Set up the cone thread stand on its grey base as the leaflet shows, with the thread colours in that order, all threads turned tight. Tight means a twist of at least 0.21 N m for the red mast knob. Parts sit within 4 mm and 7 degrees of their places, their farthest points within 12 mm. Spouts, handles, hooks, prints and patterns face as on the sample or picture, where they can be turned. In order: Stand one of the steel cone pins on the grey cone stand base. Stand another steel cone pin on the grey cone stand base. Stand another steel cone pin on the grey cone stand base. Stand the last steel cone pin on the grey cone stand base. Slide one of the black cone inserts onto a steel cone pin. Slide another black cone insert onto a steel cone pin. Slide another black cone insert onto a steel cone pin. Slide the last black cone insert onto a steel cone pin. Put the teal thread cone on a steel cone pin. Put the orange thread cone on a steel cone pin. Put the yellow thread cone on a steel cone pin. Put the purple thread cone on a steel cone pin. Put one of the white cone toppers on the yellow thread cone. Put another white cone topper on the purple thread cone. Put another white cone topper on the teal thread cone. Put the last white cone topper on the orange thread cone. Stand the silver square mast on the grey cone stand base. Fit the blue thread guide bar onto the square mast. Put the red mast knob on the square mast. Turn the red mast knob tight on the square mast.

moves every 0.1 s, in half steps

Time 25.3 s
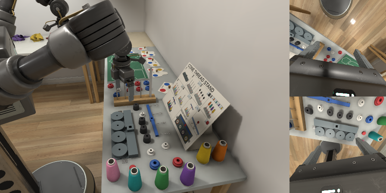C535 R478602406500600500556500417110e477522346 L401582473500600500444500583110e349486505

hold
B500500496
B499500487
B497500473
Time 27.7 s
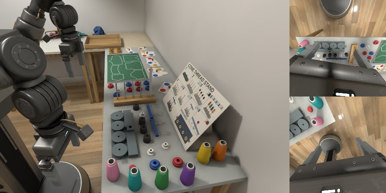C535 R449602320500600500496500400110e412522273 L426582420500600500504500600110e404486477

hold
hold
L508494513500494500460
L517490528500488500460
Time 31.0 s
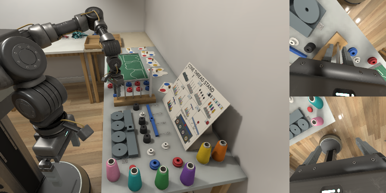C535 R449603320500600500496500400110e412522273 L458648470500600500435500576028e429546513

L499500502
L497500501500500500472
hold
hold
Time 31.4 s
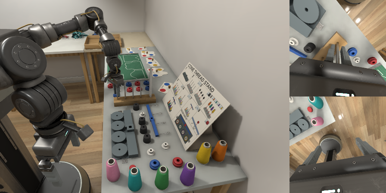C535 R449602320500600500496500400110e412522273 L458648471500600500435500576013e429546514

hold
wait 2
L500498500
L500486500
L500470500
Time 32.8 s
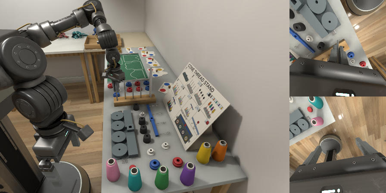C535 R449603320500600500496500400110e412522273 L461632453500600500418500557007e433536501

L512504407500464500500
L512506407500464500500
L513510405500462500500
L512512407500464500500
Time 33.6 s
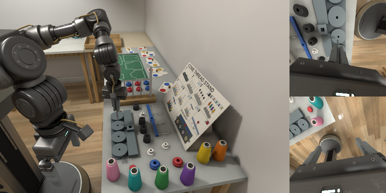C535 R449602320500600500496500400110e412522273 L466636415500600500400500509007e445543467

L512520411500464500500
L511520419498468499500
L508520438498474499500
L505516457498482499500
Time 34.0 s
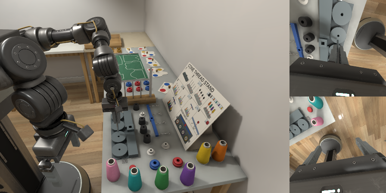C535 R449603320500600500496500400110e412522273 L468641399499600500401499486007e447549452

L503510481501490498500
hold
L500500500
hold
hold
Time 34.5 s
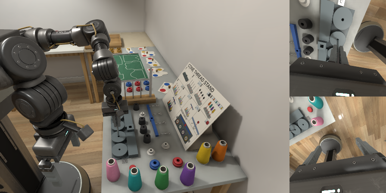C535 R449602320500600500496500400110e412522273 L469642396500600501402500482007e446551448

L500504500
L500508500
L500514500
L500518500
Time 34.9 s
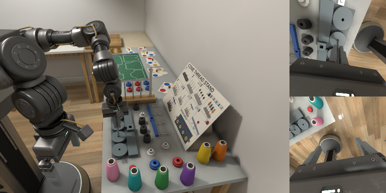C535 R449603320500600500496500400110e412522273 L469644396500600501402500482007e447552448

L500520500
L500522500e501508498
L499526502
L499530502
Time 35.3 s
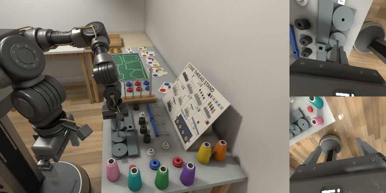C535 R448602320500600500496500400110e412522273 L469647396501600500402501482007e447553447

L500534500
L502534501499500502500
L500526500
L499526502
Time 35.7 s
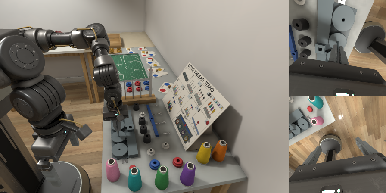C535 R448602320500600500496500400110e412522273 L469649396501600500402501482007e447555447

hold
hold
L499512502
L501500503501500503518
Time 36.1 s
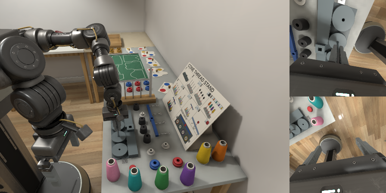C535 R449603320500600500496500400110e412522273 L469649396501600500402501482007e447555448

L499498502
L499498502
hold
L500494500
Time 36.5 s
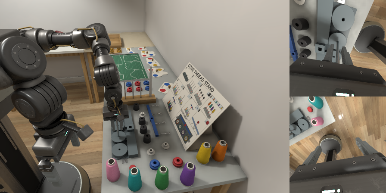C535 R449602320500600500496500400110e412522273 L469648396500600500402500482026e447554448

L500484500
L500466500
L500444500
L499424502498498499500
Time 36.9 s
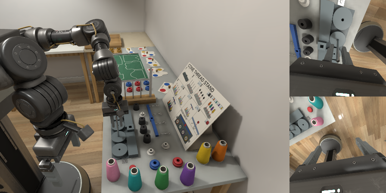C535 R449603320500600500496500400110e412522273 L469640396500600500402500482026e446550448

L494410513500486500500e486424517
L489406527500474500500e483416529
L481412550500466500500e478412550
L472428570500464500503e481434574
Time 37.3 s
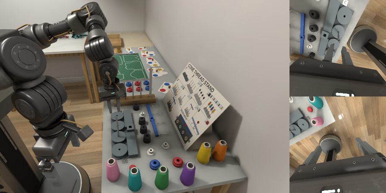C535 R449603320500600500496500400110e412522273 L466622403501600500407500464026e443534455

L469448590502462501500e482454591
L473464597500464500500e482470599
L478478604500464500500e476468597
L483486607501464503500e471474596
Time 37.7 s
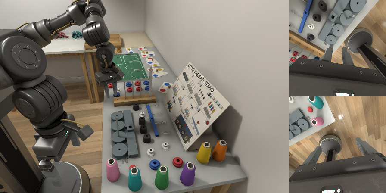C535 R449602320500600500496500400110e412522273 L461615423501600500419501442029e439526474

L491496607501464503500e473490593
L498502607502464501500
L508506607500466500500
L516510609500466500500
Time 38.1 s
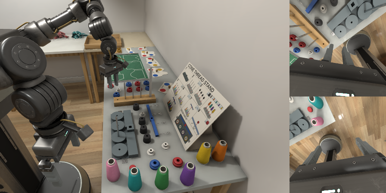C535 R449602320500600500496500400110e412522273 L461616444500600500436500423029e433526493

L522516607500464500500
L528520601502464501500
L534522596502466501500
L536524587500468500500e483518539
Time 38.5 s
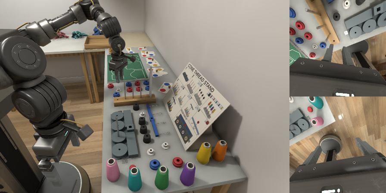C535 R449602320500600500496500400110e412522273 L466620465499600500456500410029e428531507

L530524566501474498500e489516527
L523518544501482498500
L512512522
hold
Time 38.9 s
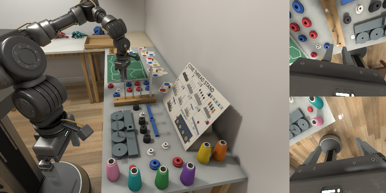C535 R449602320500600500496500400110e412522273 L470623473500600500466500406029e426534511

hold
L498498499500500500500
hold
L500508500
L501526498
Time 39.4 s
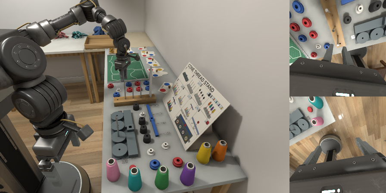C535 R449602320500600500496500400110e412522273 L470624473500600500466500406029e426534511

L501550498
L500570500
L500580500
L500582500
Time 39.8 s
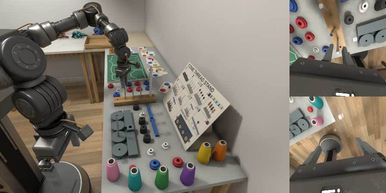C535 R449602320500600500496500400110e412522273 L470636473500600500466500406029e429542511

L500570500
L500552500
L498532499
L498514499
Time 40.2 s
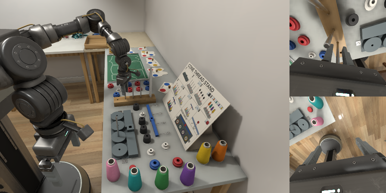C535 R449602320500600500496500400110e412522273 L470648473500600500466500406029e432549510

hold
hold
L500498500500500500472
hold
hold
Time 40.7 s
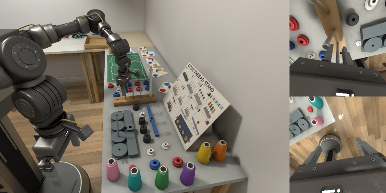C535 R449602320500600500496500400110e412522273 L470648473500600500466500406023e432549510

hold
hold
hold
L500492500
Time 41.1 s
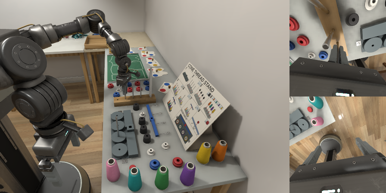C535 R449602320500600500496500400110e412522273 L470648473500600500466500406007e432549510

L500480500e497480498
L500462500
L500444500
L497436491500502500500
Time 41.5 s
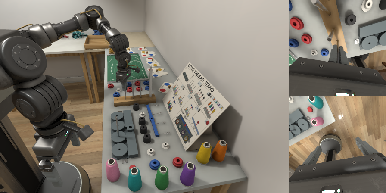C535 R449602320500600500496500400110e412522273 L470639473500600500466500406007e430544510

L492440473500506500500
L485460447502512501500
L480482419502516501500
L477502402500520500500
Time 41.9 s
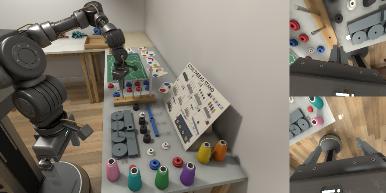C535 R449602320500600500496500400110e412522273 L467633461500600501458501409007e432539505

L476518399500520500500
L477526402500518500500e535506430
L477532409499516502500
L481532424497514501500
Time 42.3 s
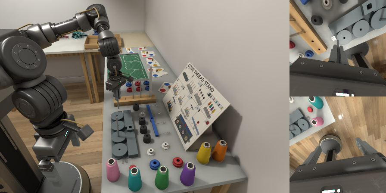C535 R449602320500600500496500400110e412522273 L463638441499600501447500415007e439540492

L485532447498512499500
L491522470
L496510488
hold
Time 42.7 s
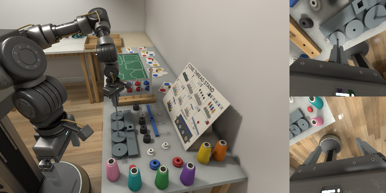C535 R449603320500600500496500400110e412522273 L462642436500600500444500417007e442544486

hold
hold
L499504502
L499510502
L499514502
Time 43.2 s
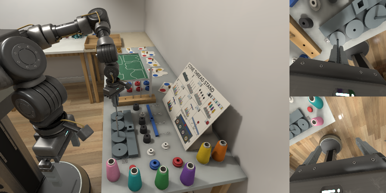C535 R449603320500600500496500400110e412522273 L461643436500600500444500417007e442544486

L500516500
L500520500
L500522500
L499526502
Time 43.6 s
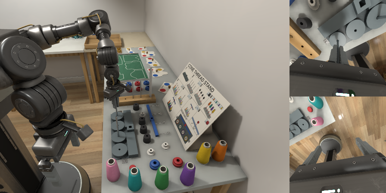C535 R449602320500600500496500400110e412522273 L461646436500600500444500417007e443546486

L499530502
L502534501
L502532501
L499524502
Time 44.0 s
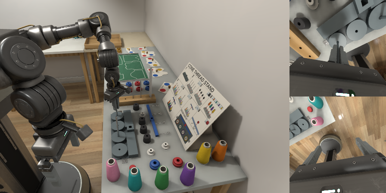C535 R448602320500600500496500400110e412522273 L462649436500600500444500417008e443549485

L499524502
hold
hold
L501512503
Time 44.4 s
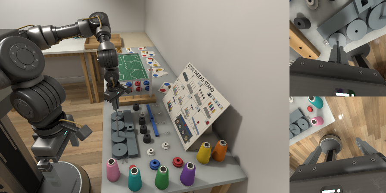C535 R448602320500600500496500400110e412522273 L461649436501600500444501417007e443549485

L499502502499500502519
L499498502
hold
hold
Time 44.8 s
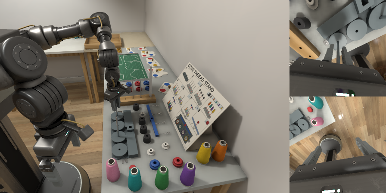C535 R449603320500600500496500400110e412522273 L461648436500600500444500417026e443549486

L500496500
L500484500
L500466500
L500444500
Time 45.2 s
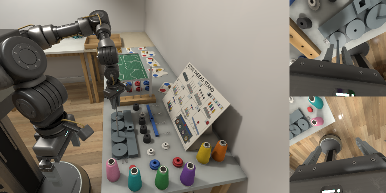C535 R449603320500600500496500400110e412522273 L461644436500600500444500417026e442546486

L495430504e484446509
L470430523499500497500
L449442547498502496500
L465452570496500495500
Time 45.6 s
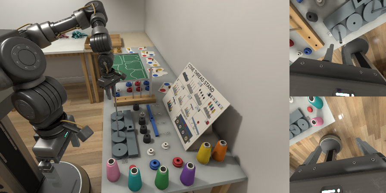C535 R449603320500600500496500400110e412522273 L455631442503600499443500418026e437537493

L501456585494500494500
L537464588494500494500
L560470583496500495500
L575476579496500495500e468494544
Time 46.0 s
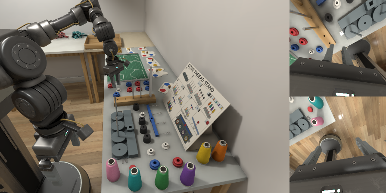C535 R449602320500600500496500400110e412522273 L463623459507600495443500418026e427534510

L581480574496500495500
L584488569497500493500
L581494559496500492500
L568504539497500493500
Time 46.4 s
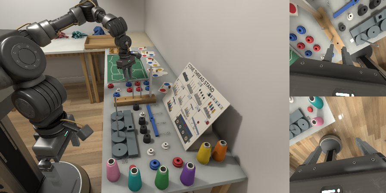C535 R449602320500600500496500400110e412522273 L479621472511599492443499418026e425535514

L549512521
L527512506499500497500
hold
hold
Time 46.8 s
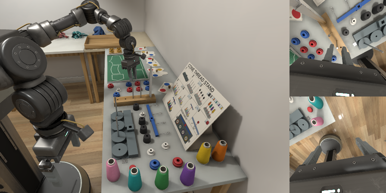C535 R449603320500600500496500400110e412522273 L484623474512599491443500418026e426537513

hold
hold
L500518500
L500538500
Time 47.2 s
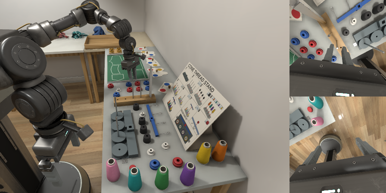C535 R449602320500600500496500400110e412522273 L484625474512599491443500418026e426537513

L500562500
L500576500
L500584500
L500578500e513538495
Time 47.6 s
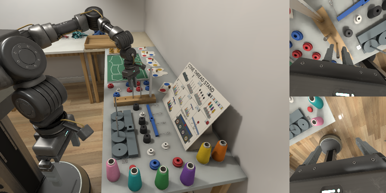C535 R449602320500600500496500400110e412522273 L484640474512599491443500418026e429546513

L498560499e511532495
L497542501e508522496
L498522499e503514499
hold
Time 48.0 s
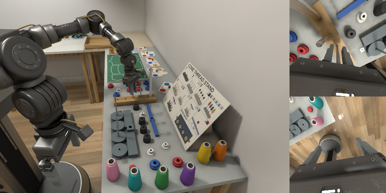C535 R449603320500600500496500400110e412522273 L484648474512599491443500418026e431550512

L500500500
L500498500500500500474
hold
hold
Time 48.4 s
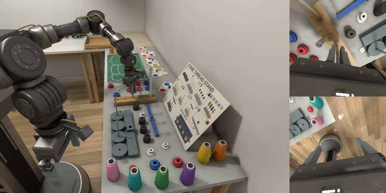C535 R449602320500600500496500400110e412522273 L484648474512599491443500418009e431551512

hold
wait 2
L500498500
L500486500
L500470500
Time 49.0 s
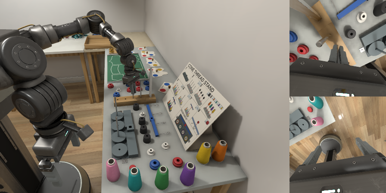C535 R449603320500600500496500400110e412522273 L484647474512599491443500418007e431550512

L500450500
L499440494500502500500
L505440472500512500500
L512454446502524501500
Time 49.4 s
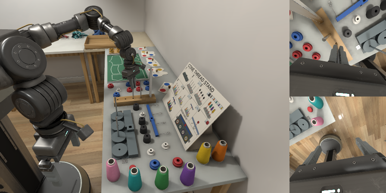C535 R449602320500600500496500400110e412522273 L484636472512599491441500419007e429544512

L518470416502534501500
L519484397500538500500
L514494389500540500500
L508498387500540500500
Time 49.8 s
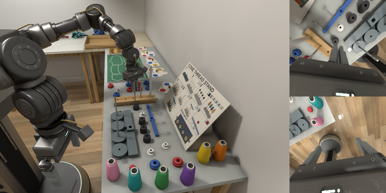C535 R449603320500600500496500400110e412522273 L488632453509599489422500437007e437541498

L504502387498540499500e532494413
L499504386498540499500
L496506388500540500500
L489508387500542500500
